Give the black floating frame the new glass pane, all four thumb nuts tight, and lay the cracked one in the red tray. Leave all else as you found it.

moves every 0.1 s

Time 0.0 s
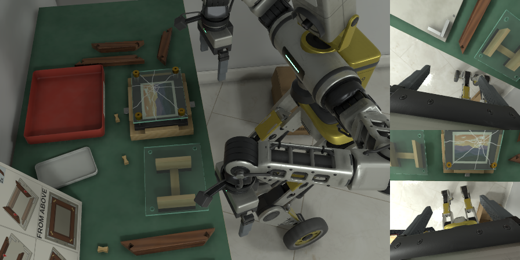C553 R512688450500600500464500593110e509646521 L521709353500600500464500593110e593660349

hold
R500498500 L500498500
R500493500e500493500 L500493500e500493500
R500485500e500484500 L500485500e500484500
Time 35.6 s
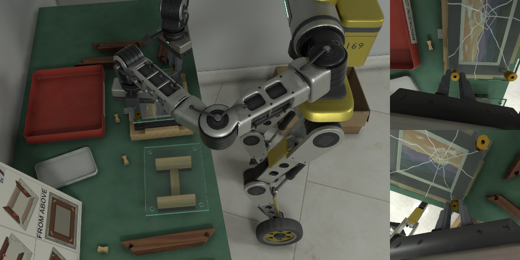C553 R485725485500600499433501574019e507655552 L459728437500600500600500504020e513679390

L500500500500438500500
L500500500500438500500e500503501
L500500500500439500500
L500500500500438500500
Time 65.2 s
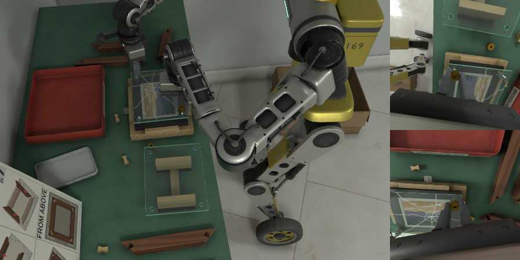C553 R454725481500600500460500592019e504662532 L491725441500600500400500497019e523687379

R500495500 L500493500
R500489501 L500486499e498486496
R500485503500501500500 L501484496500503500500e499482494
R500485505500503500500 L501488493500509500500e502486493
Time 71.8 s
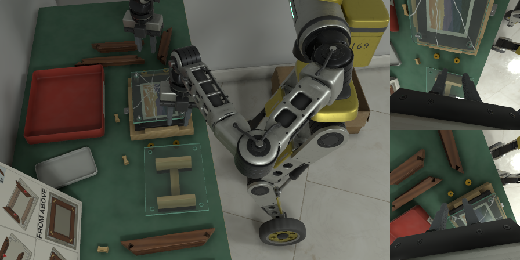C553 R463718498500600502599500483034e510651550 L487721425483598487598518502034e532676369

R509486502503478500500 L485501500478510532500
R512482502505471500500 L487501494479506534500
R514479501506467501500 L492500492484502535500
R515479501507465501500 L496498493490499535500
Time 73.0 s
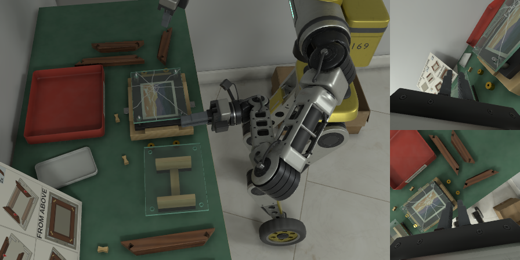C553 R479693499474596508530500595013e519636562 L491717423402505482500596528014e545692365

R514478499501464506500 L537497510515531516500
R514478498500465506500 L545503520507535507500
R513480497499468505500 L532514535493527503500
R511483498499472504500 L508524548481513504500
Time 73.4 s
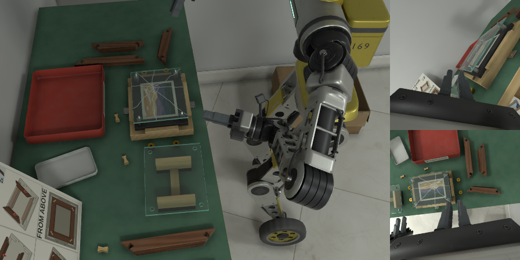C553 R485682498465593491475500597013e525635571 L507721434404492527501594534014e559686356

R507489499499480503500e508500513 L484525555477498504500e461554539
R505493499499487502500 L472520553478487502500
R504496499500493501500 L476515546482483498500
R501498500 L484511538486485496500
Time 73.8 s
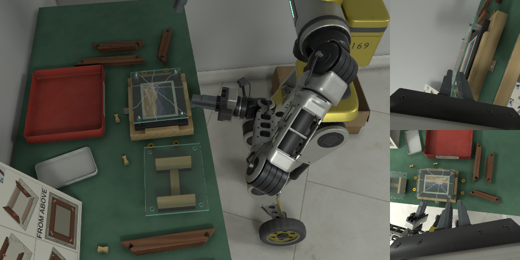C553 R487680498464592484458500591013e527635575 L498728453401495515496600508014e544709377

L492507523492491496500
R500500499500500500500 L497503510496496497500
hold
R500500500
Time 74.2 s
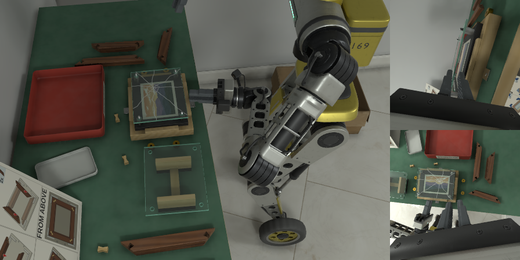C553 R487679497465592484458500591013e527635575 L496730459400500506500600499014e540715386

hold
hold
L498500500
L495500501
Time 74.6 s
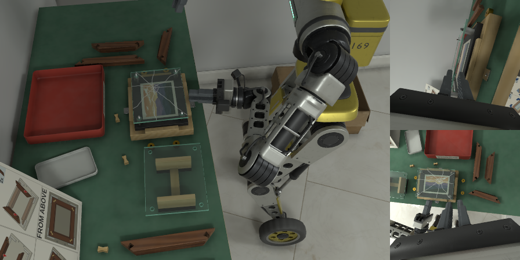C553 R487679498465592484458500591013e527635575 L496730460400500507500600500014e540715386

L487499501
L481499501e491494502
L477500501e490493502
L478500502e492494502
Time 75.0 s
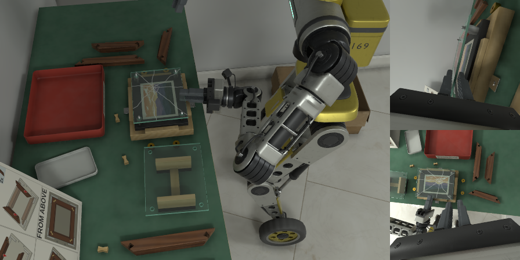C553 R487679498465592484458500591013e527636575 L487730460400500506500600500014e537713387

L485500501e495496502
L492500501
hold
hold
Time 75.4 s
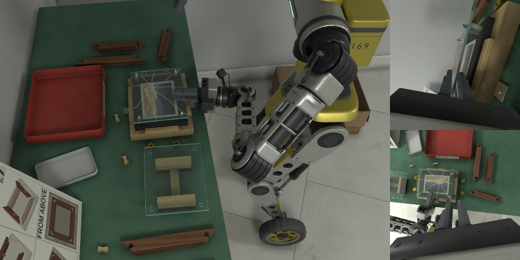C553 R487679498465592484458500591013e527635575 L484730460400500506500600500014e536712387

L500500500500500500486
hold
hold
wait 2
L500499500
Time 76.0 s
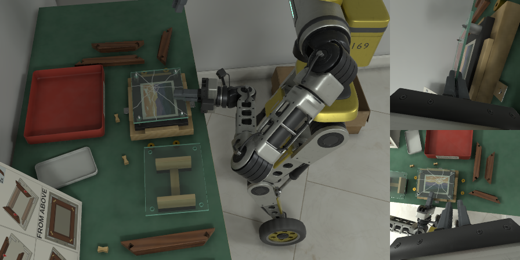C553 R487679498465592484458500591013e527635575 L484730460400500507500600500004e536712387

L500498500
L500495500
L500493500
L500492500
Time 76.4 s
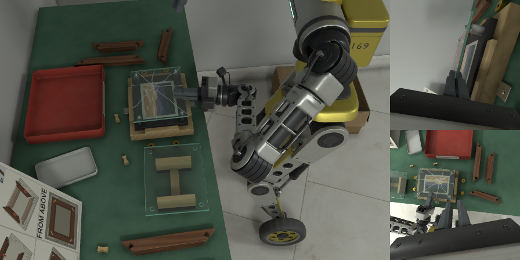C553 R487679498465592484458500591013e527635575 L484728460400501506501600500004e536711387

L500492500
L500488500
L500486500501500502500
L500488500
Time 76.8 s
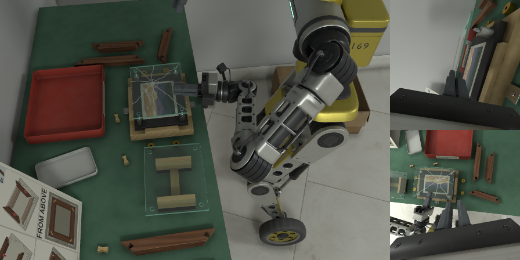C553 R487679498465592484458500591013e527635575 L484725460400501506501600500004e535710386

L500492500
L500495499
hold
L500499500
hold
L499498501
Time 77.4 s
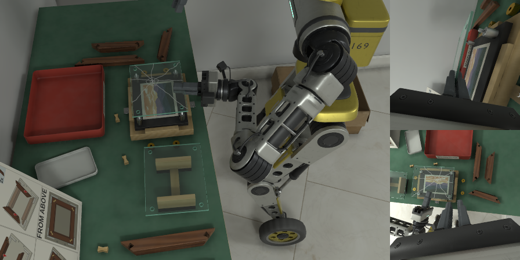C553 R487679498465592484458500591013e527635575 L484722460400500506500600500004e535710386

L497489500
L491480500500500499500
L475474501500500496500e486481498
L458473501501500493500e481475499
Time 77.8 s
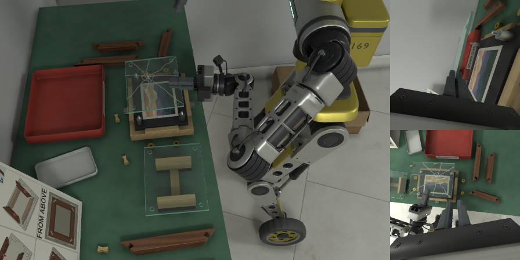C553 R487679497465592484458500591013e527635575 L479716461400504507504600500004e532706385

L446478501502500491500e481474501
L441487500502500490500e483478504
L438495500502500490500e483480508
L437502500502500490500
